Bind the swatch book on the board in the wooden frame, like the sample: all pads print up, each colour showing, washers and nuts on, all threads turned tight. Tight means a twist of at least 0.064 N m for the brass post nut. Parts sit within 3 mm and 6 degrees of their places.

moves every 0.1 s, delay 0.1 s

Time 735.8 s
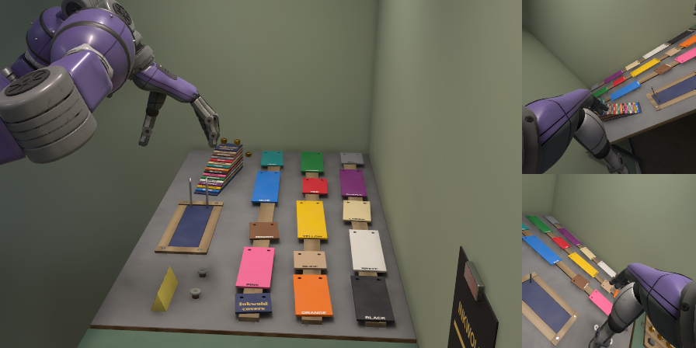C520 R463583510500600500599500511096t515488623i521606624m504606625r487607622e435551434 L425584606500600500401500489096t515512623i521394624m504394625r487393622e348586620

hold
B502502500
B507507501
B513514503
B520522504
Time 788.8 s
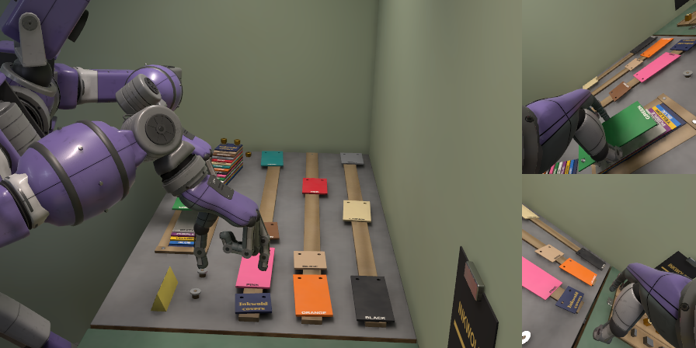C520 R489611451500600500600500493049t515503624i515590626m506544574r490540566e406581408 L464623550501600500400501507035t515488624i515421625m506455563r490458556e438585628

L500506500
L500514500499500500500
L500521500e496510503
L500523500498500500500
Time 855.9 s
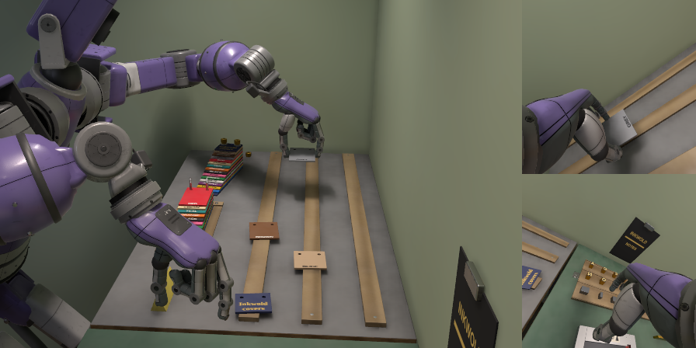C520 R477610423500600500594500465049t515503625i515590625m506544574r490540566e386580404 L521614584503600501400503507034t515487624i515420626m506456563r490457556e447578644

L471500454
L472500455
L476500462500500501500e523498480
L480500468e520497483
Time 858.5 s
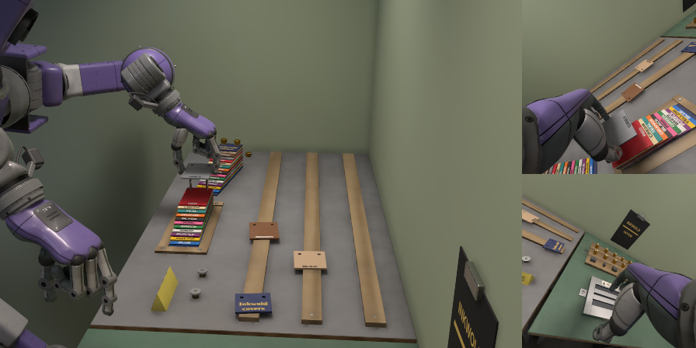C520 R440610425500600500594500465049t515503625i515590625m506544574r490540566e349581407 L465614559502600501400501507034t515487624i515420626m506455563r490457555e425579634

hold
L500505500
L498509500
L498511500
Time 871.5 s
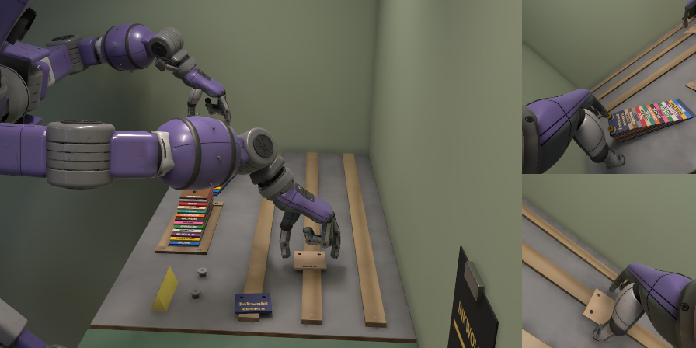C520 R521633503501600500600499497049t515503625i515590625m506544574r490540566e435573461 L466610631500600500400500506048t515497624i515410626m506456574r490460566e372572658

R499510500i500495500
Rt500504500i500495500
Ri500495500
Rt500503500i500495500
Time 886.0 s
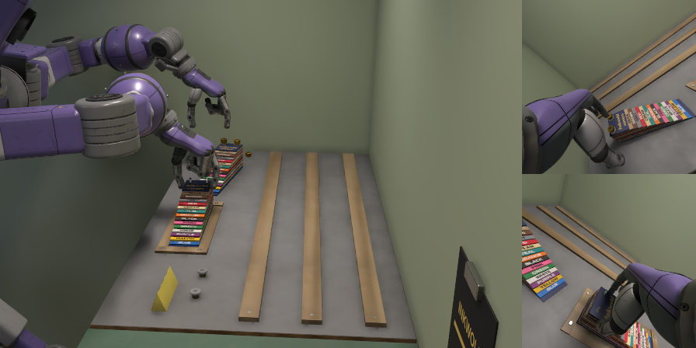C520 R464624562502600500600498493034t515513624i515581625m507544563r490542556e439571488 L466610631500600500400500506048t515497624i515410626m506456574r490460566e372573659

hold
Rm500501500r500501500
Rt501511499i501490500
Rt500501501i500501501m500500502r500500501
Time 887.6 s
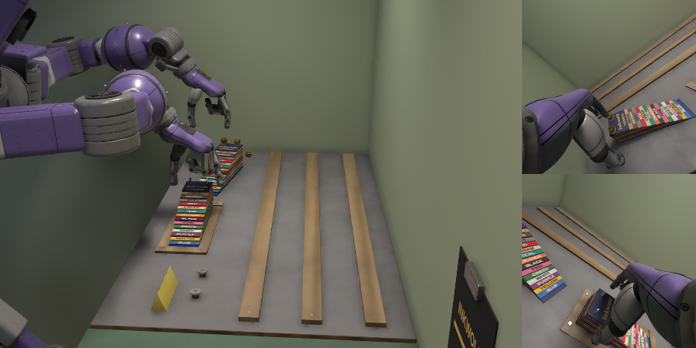C520 R464621562502600500600498493054t515500624i515595626m507544574r490540566e438569488 L466610631500600500400500506048t515497624i515410626m506456574r490460566e372573659

R504484473500497500500t501511484i500489486
R504494468500493500500t501509487i501489483
R504499466501490500500t501511493i501491489
R504500467501488501500t501510497i502490495
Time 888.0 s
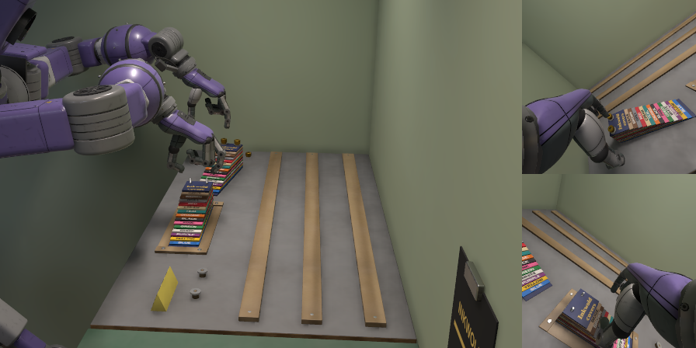C520 R466614552502600500600498498032t516515609i515580613m507544574r490540566e438565476 L466610631500600500400500506048t515497624i515410626m506456574r490460566e372573659

R504501467500487501500t500501499i500499498
R505500467500486501500t500497500i500499500
R505500468501486501500t500500501i500496500
R505500467501486500500t500502500i500495500
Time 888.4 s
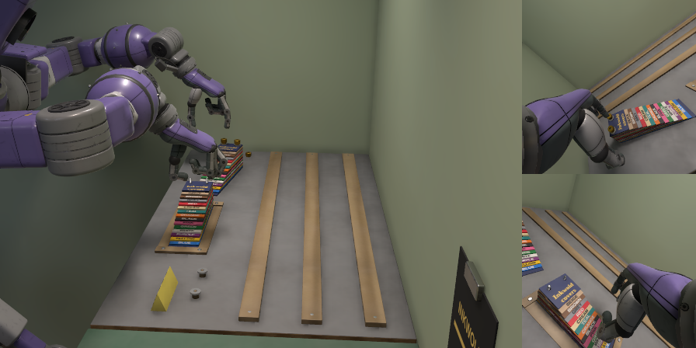C520 R468614538501600501599499516024t517520606i516574607m507544574r490540566e434567458 L466610631500600500400500506048t515497624i515410626m506456574r490460566e372573659

R504501467501487500500t500504500
R504502467501487501500t500501499
R504504468501487501500t500503499i500497499m500500499r500501499
R505506467500487501500t500501500i500499500m499500500r500501500
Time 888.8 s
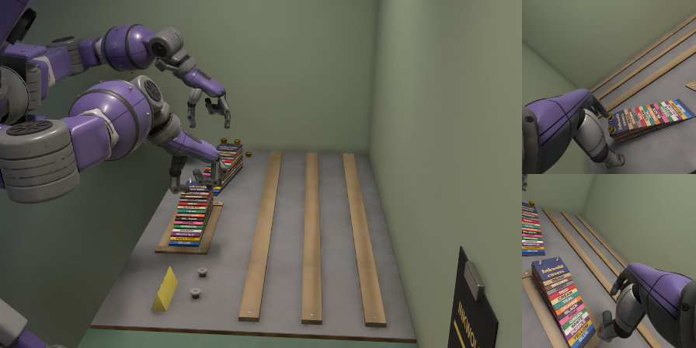C520 R469615524500600503593499536019t517523606i517570608m507544574r490540566e425569441 L466610631500600500400500506048t515497624i515410626m506456574r490460566e372573659

R505509469500487501500t500501500i500498500
R504511469500487500500i500501501
R504513469500489500500r500499500
R504516468500493501500i500501500
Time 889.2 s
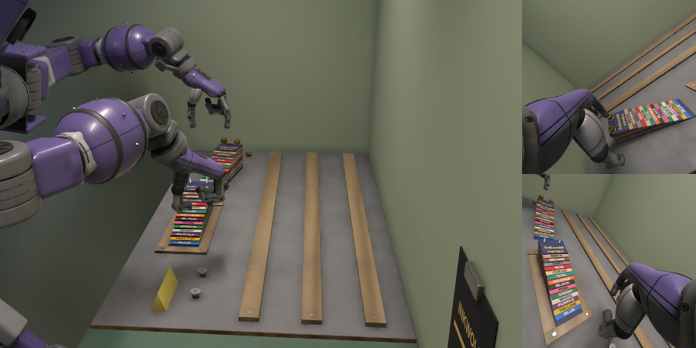C520 R471618511498600503585500553017t517524606i517568608m506544574r490541566e416573429 L466610631500600500400500506048t515497624i515410626m506456574r490460566e372573659

R505523466
R505530467500499500500
R503533475
R502528486
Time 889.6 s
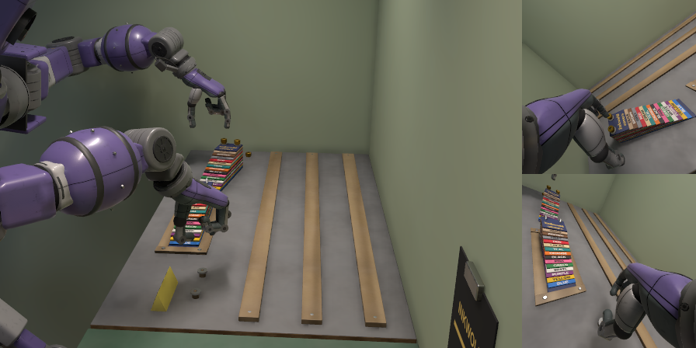C520 R473628497497600503581500559017t516524606i517569608m506544574r490540566e408578422 L466610631500600500400500506048t515497624i515410626m506456574r490460566e372573659

R501521494
R500512499
R499506500
hold
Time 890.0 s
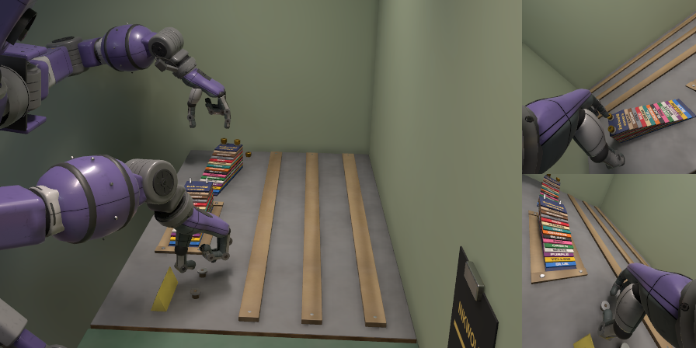C520 R474637493498600503581500559017t516524606i517569608m506544574r490540566e406582421 L466610631500600500400500506048t515497624i515410626m506456574r490460566e372573659

hold
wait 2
R501502501e502497501
R501505502
R501506501
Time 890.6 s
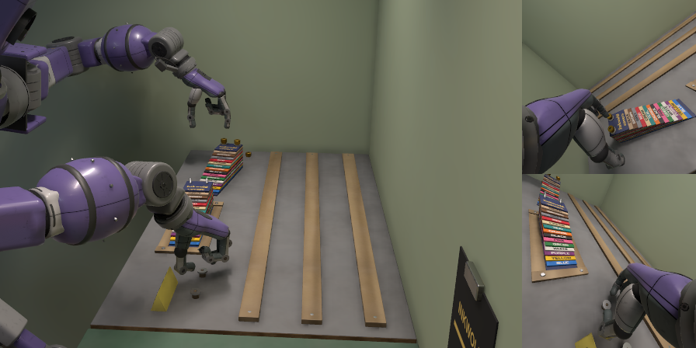C520 R473638493498600503581500559017t516524606i517569608m506544574r490540566e406582421 L466610631500600500400500506048t515497624i515410626m506456574r490460566e372573659

R500506500
hold
R500501500
hold
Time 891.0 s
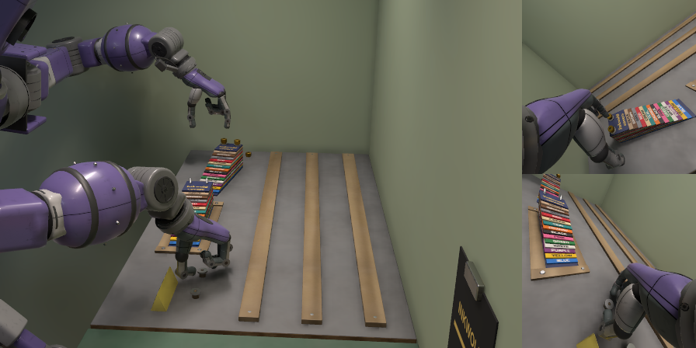C520 R474640493498600503581500559017t516524606i517569608m506544574r490540566e407582421 L466610631500600500400500506048t515497624i515410626m506456574r490460566e372573659

hold
Rt501505500i500495500
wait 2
Ri501495500
Rt500501500i501495500
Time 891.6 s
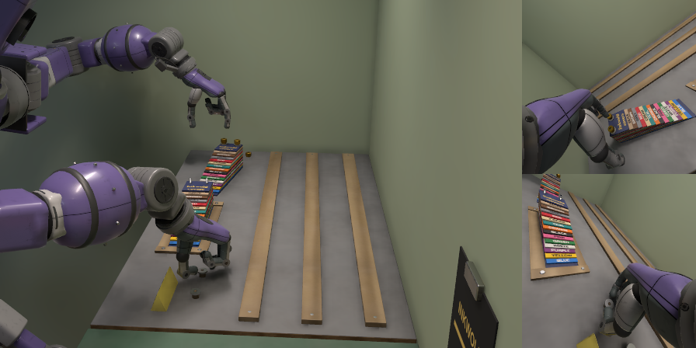C520 R474640493498600503581500559011t517529606i517565608m506544574r490540566e407582421 L466610631500600500400500506048t515497624i515410626m506456574r490460566e372573659

Rt500502500i501495500
Rt500503500i500495500
Rt500504500i500495500
Rt500502500i500497500
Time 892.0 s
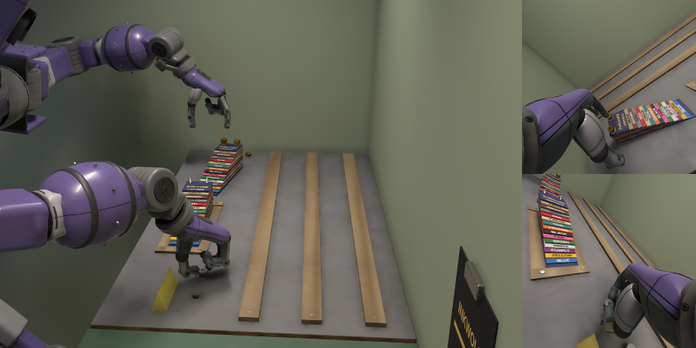C520 R474640493498600503581500559006t517531606i518560608m506544574r490540566e407582421 L466610631500600500400500506048t515497624i515410626m506456574r490460566e372573659

Rt500501499i500498498m501500500
Rt501503498i501496497m501500497r500500497
hold
R500499500t501504498i501495498m500500497
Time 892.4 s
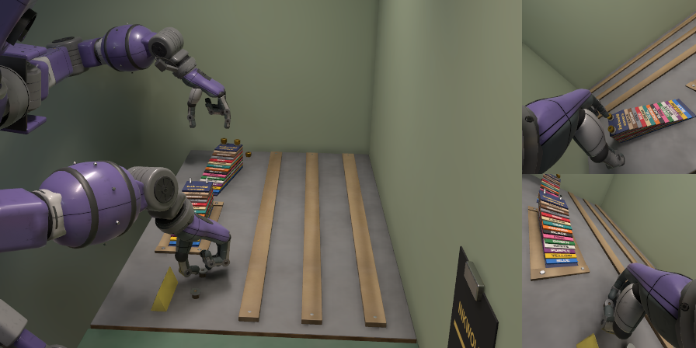C520 R474640493498600503581500559005t517531607i518560608m507544572r490540565e407582421 L466610631500600500400500506048t515497624i515410626m506456574r490460566e372573659

R500497500t500504498m500500497r500500497
R500493500m500500497
R500489500
R500480503m500500497r500501497
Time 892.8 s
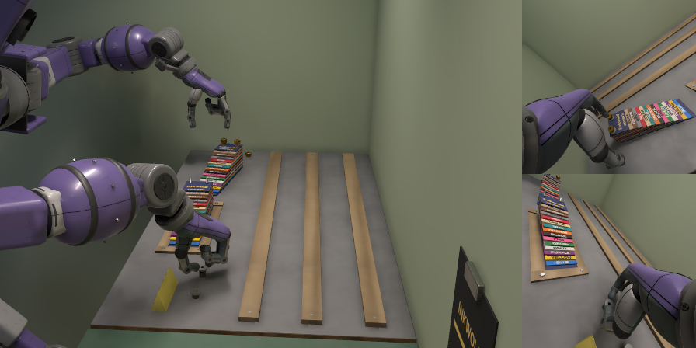C520 R474638493498600503581500559005t518532607i518560608m507544569r490540561e406582421 L466610631500600500400500506048t515497624i515410626m506456574r490460566e372573659

R500469507
R499462516
R498462528m500501498r500501498
R498467538
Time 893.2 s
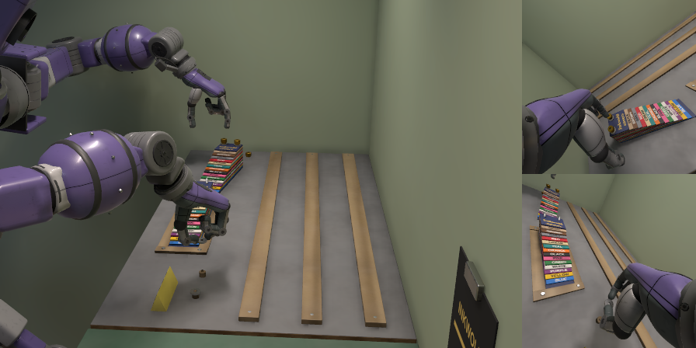C520 R474626497498600503581500559005t518532607i518560608m507544566r490541559e408578422 L466610631500600500400500506048t515497624i515410626m506456574r490460566e372573659

R498474546e527485525
R498483550e528485529
R497491553
R497497553
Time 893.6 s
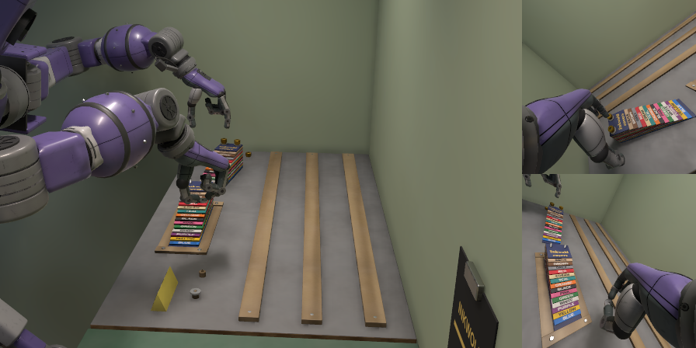C520 R472615518498600503581500559005t518532607i518560608m507545565r490542557e419571432 L466610631500600500400500506048t515497624i515410626m506456574r490460566e372573658

R497500553
R497500554
R497500553
R497501553
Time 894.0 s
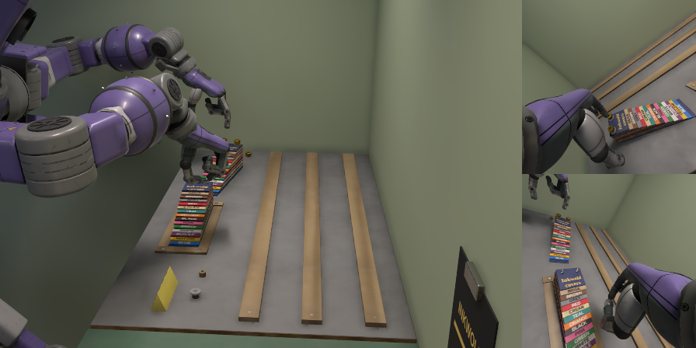C520 R471614540497600503581501559005t518532607i518560608m507545565r490542557e430570449 L466610631500600500400500506048t515497624i515410626m506456574r490460566e372573658

R498503552
R498507546
R498513537
R498515524
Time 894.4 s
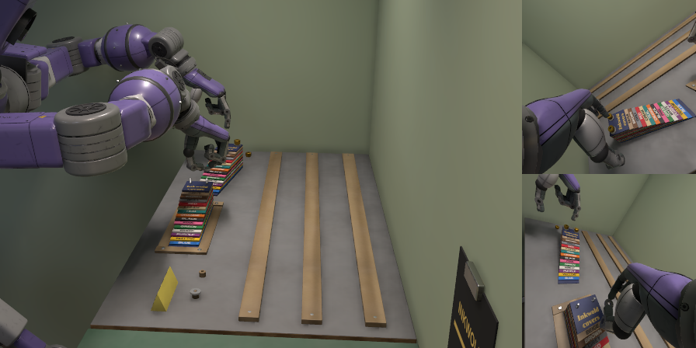C520 R470616559497600502581501559005t518532607i518560608m507545565r490542557e437570469 L466610631500600500400500506048t515497624i515410626m506456574r490460566e372573658

R499513512
R500509504
hold
hold
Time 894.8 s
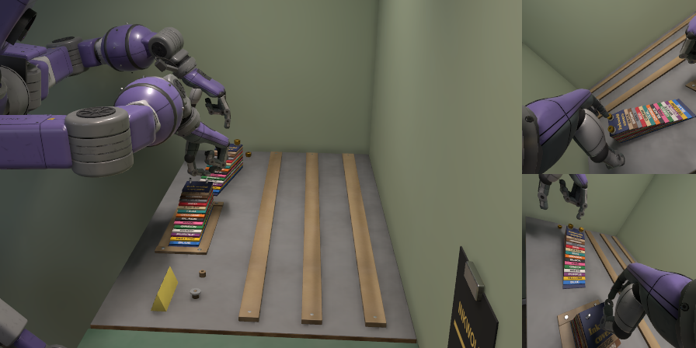C520 R470621566498600503581500559005t518532607i518560608m507545565r490542557e438573475 L466610631500600500400500506048t515497624i515410626m506456574r490460566e372573659

hold
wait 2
R499502500
R499504499
R499505499
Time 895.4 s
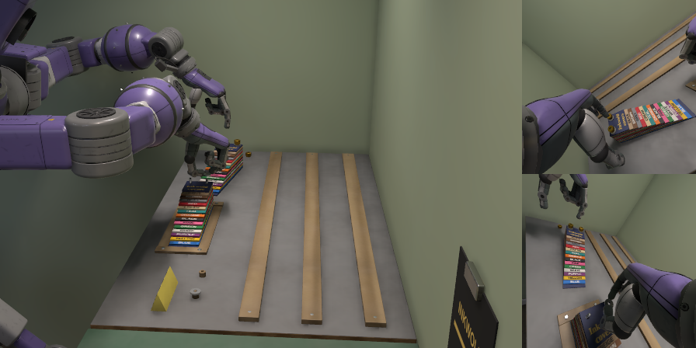C520 R470622566498600503581500559005t518532607i518560608m507545565r490542557e438573475 L466610631500600500400500506048t515497624i515410626m506456574r490460566e372573659

R500505500
R500506500
R500505500
R500503500
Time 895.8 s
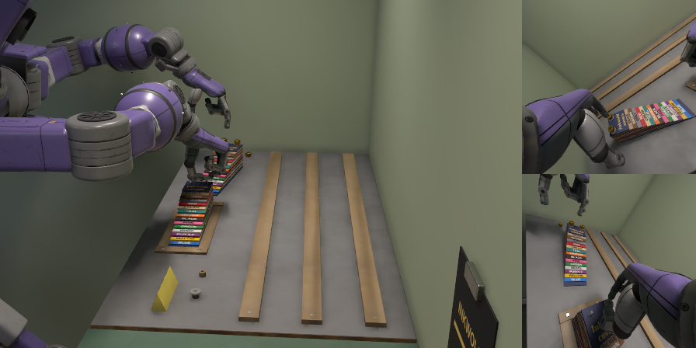C520 R470624566498600503581500559005t518532607i518560608m507545565r490542557e438574475 L466610631500600500400500506048t515497624i515410626m506456574r490460566e372573659

hold
hold
hold
R500502500
R500504500
